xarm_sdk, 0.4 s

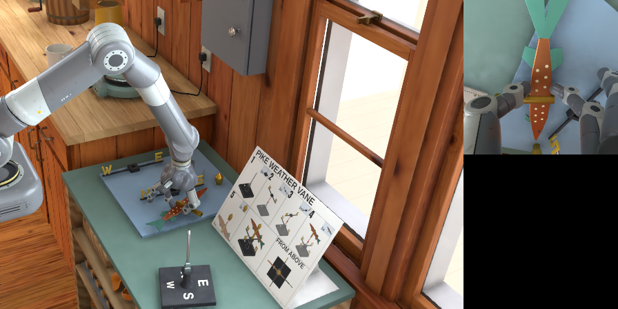R 592 -18 801, 3 10 -99, -43 90 8, 28, tips 0 -27 175, 30 95 176, 0 24 178, -30 95 176. Base. Camera -104 -1378 1979, 46 71 -54, 86 -51 7
arm.set_servo_cartesian([592.1, -17.6, 801.4, 175.6, 4.0, -154.9])
arm.set_gripper_position(155)
arm.move_thumb(0.0, -26.5, 175.4)
arm.move_index(30.3, 94.7, 176.1)
arm.move_middle(0.0, 24.5, 178.0)
arm.move_ring(-30.3, 94.7, 176.1)
base.move(0.0, 0.0, 0.0)

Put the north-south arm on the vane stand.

arm.set_servo_cartesian([592.3, -17.3, 787.4, 175.9, 4.3, -154.8])
arm.set_gripper_position(72)
arm.move_thumb(0.0, -14.0, 170.8)
arm.move_index(30.3, 94.4, 176.2)
arm.move_middle(0.0, 3.0, 170.0)
arm.move_ring(-30.3, 94.4, 176.2)
base.move(0.1, 0.0, 0.0)
